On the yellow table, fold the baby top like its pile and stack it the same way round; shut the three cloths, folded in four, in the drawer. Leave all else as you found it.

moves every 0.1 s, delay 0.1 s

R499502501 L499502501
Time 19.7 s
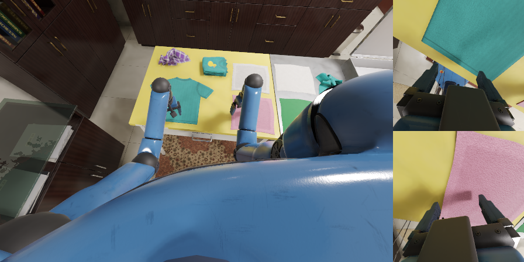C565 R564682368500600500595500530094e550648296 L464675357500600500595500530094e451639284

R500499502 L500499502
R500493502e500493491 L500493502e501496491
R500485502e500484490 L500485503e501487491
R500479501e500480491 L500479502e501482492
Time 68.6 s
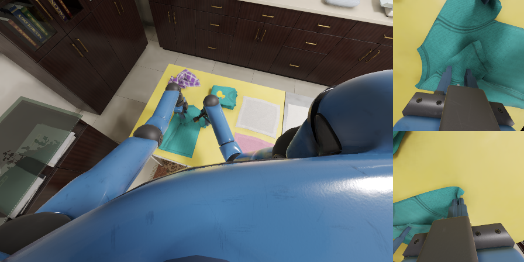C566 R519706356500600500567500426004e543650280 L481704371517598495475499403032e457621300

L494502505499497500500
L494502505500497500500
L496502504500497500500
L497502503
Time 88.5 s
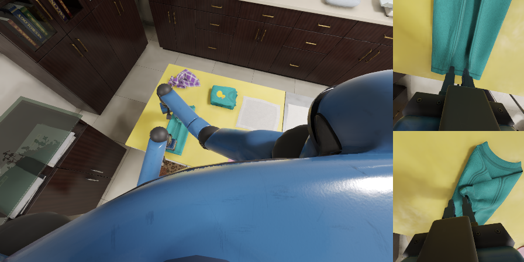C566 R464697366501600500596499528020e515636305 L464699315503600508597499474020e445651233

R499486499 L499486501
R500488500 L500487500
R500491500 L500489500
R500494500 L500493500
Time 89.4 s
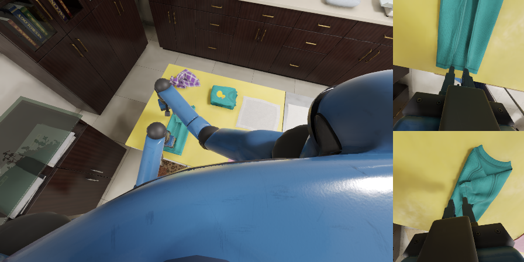C566 R464689365501600499596499528020e515636305 L463690316503600508597499474020e445651235

B502507488
B504515474
B506523461
R497502500 B507529450
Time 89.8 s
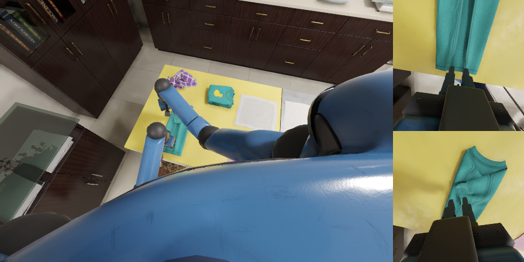C566 R463689365501600500596499528020e514636305 L463690316502600508597500474020e445651234

B509534441
B511538433
B512541428
B512542426
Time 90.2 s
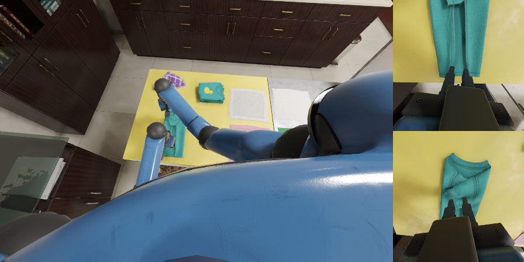C566 R464689365501600500596499528020e515636306 L463690316503600508597499474020e448651234

B512542426
B512540429
B511537434
B509533442
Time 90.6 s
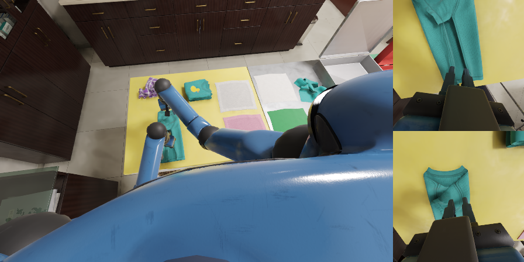C566 R464689365501600500596499528020e516636305 L463690316503600508597499474020e448651234

B507527451
B505521463
B503514476
B501506489
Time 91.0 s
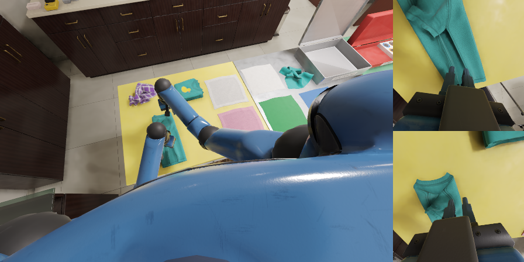C566 R464689365501600499596499528020e516636305 L463690316503600508597499474020e447651235

hold
hold
hold
hold
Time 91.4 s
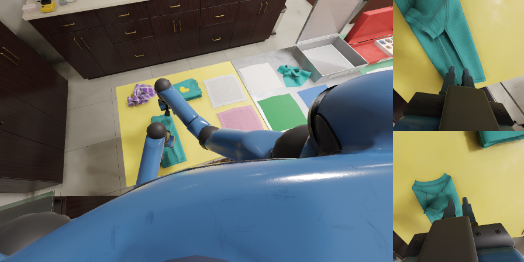C566 R464689365501600499596499528020e514636305 L463690316503600508597499474020e445651235

hold
R502501497500497500500 L498501498500502500500
R506501493500494501503 L498501495500504499503
R509501488500490503500 L498502493500507499500
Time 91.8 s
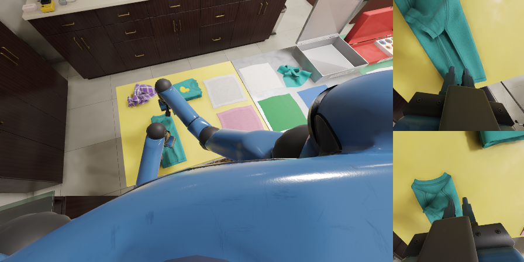C566 R465689364501600500595499531020e516637304 L463690315503600508596499472020e446651235

R512501485500487503500 L497502491501509499500
R513502483501486503500 L496502490501509498500
R511502482501485503500 L495502490501510498500
R510502481500485503500 L495503491501510498500
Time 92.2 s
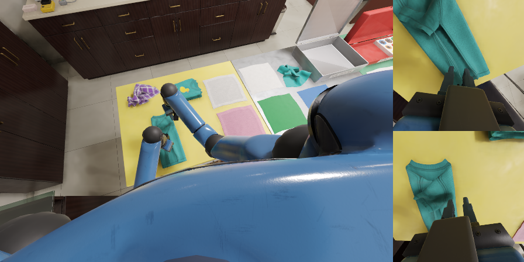C566 R469689358496600500587503549023e521642298 L461691311507599508592497460023e444651230

R510502481500485503500 L496503491500510498500
R511502481500485503500 L497503491500510499503
R510502481500485503503 L497503491501510499500
R509502481500485503500 L498504491501510498500
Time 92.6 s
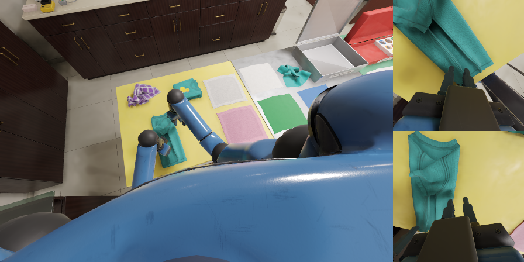C566 R474689349491600499573507568023e528646290 L459691307510599508584495446023e444651226

R508502480500485503504 L498504491500510498500
R508502480500485503500 L497503492500510499500
R508503480500484503500 L497503492500510499500
R508503480500485504500 L498504492501510498500
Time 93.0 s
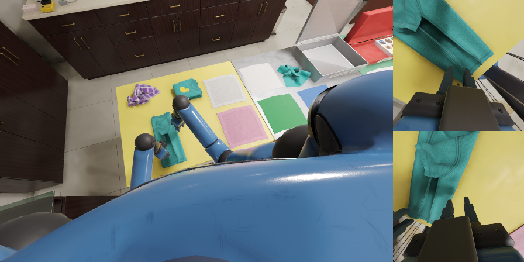C566 R478689341487599497555510583027e534649283 L458692304514599506574494434026e444651222

R507503480500485504500 L499504493501510498500
R507503480501485503500 L500504493501510499500
R506503479502485502500 L500504493502509499500
R505504479503485502500 L499504493502508499500
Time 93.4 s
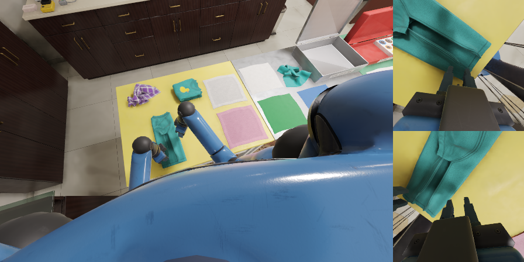C566 R480690332483598495534511593027e540651275 L458694300517598505563493423026e444650219

R504505478503485503500 L499504493502508499500
R503506477502485503500 L500505494502508499500
R503507477502485503500 L500505494502508499500
R502508476503485503500 L500506494502508499500
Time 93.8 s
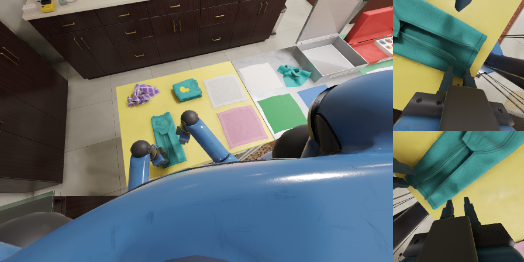C566 R482692322480598495511507599027e546651268 L458695298520598506553495415026e444650215

R500509475503485502500 L500506494502507498500
R499510475502485502500 L500506494502507498500
R499510475502485503500 L501506494503508499500
R499509475502486503500 L501506494502508499500
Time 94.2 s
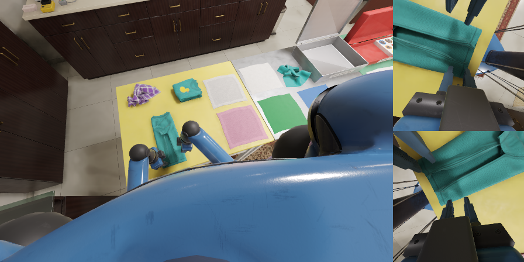C566 R482696311478597494488503599027e553651261 L458697295523597507543496410026e445649212

R499509476502487503500 L501506495502507499500
R498508481502489502500 L501505497502506499500
R499506487501492501500 L501504498501504500500
R500504493500496501500
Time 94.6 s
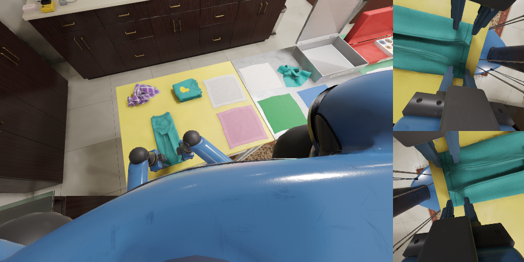C566 R481699302476597493470499595027e558650258 L458699293525597507533499406026e445648209

hold
R499501500500500500500
hold
hold
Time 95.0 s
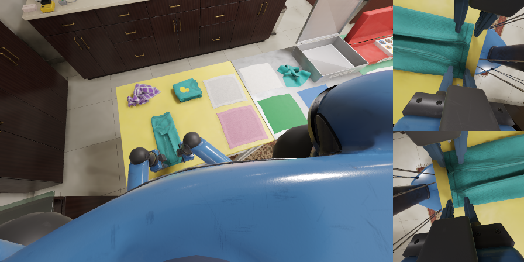C566 R481699300475597492467499595027e560650257 L458699293524597507533499406026e445648209

hold
L500501499
L500500499
hold
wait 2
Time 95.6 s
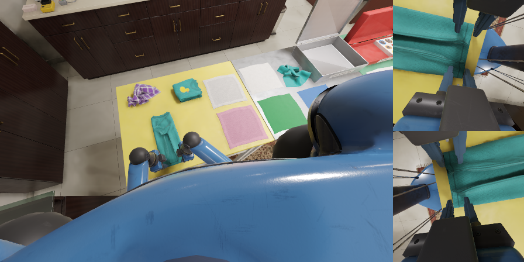C566 R481699300475597492468499595027e560650257 L458699293524597507533499406026e445648209

R500504500 L501505500
R499507500 L501508500
R499509500 L501509500500501499500
R499509500 L501509500
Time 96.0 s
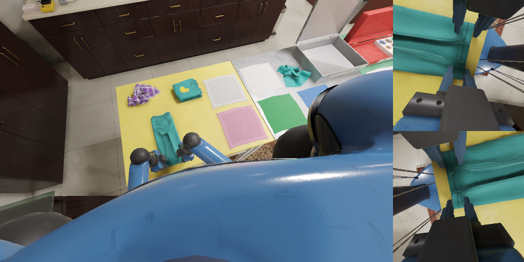C566 R481701300475597492468499595027e559650257 L458701293525597507533499405026e445648208

R500509500 L501509500
R500508500 L501508500
R500505500 L500506500
hold
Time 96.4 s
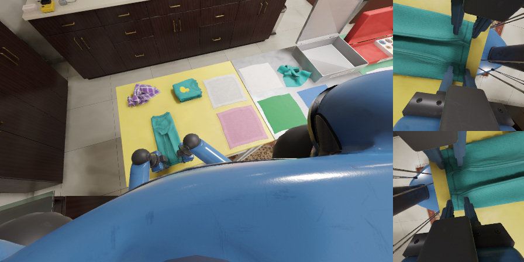C566 R481704300475597492468499595027e559650257 L459704293525596507532498405026e445648209

hold
R500502500
L500502500
R499503500 L501503500
hold
R500503500 L500503500
L500504500
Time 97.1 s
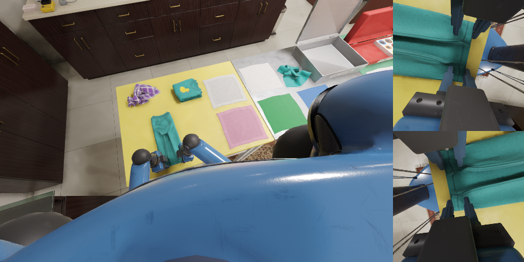C566 R481704301475597492467499595027e559650258 L459704293525596507532499405026e445648209

R500504500 L500504500500500500500
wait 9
R499504500
hold
hold
R500504500
hold
hold
hold
hold
L501504500
hold
L500504500
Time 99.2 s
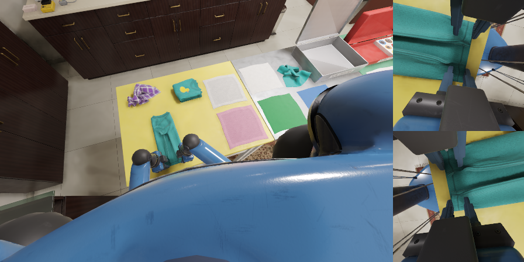C566 R480704301475597493468499595027e559650258 L459705293525597508532499405026e445648209

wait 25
R500503500500500500492 L500505500500500500493
R499504502 L500505502
R499504503500500500490 L499504503500500500490
R498504504500500500490 L499504504499500500490
R498504504500500500491 L499504504499500500492
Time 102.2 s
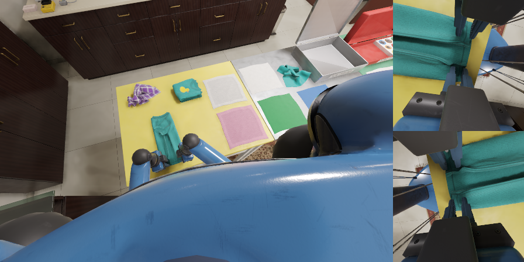C566 R480704301475597493467499595017e559650258 L459705294525597508532500405017e445648209

R499503505 L499504504
R499504504500500500495 L499504504500500499495
R499504503 L499504503
hold
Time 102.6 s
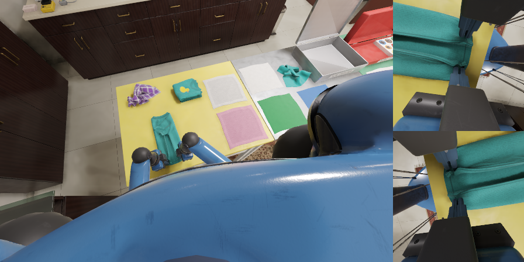C566 R480704303475597493467499595001e557651259 L458705295525596508532499405003e445649211

hold
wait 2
R499501501 L499501502
R499497502501500501500 L499498502501500501500
R499493503502500501500 L499493503
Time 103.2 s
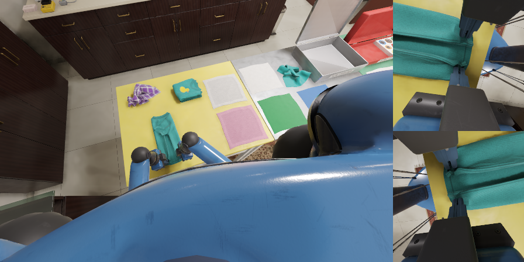C566 R479704303475597493467499595001e557651259 L458704296525596508532499405003e445649211

R499489503502500501500 L500489503502499501500
R500487502502500501500 L499487503502499501500
R499487502502501501500 L499488502502500501500
R499491502502501501500 L499490502
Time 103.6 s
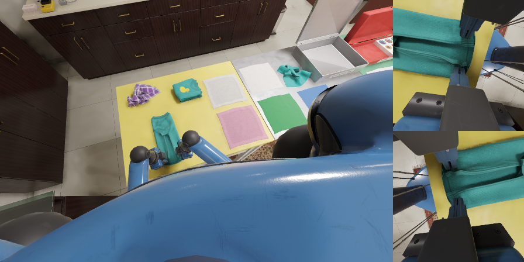C566 R479699304474596496468495595001e558651258 L458699297524597511533503406003e445648210

R499494501 L500493502501499500500
R500497501501500500500
L500501500500500500500
L500501500
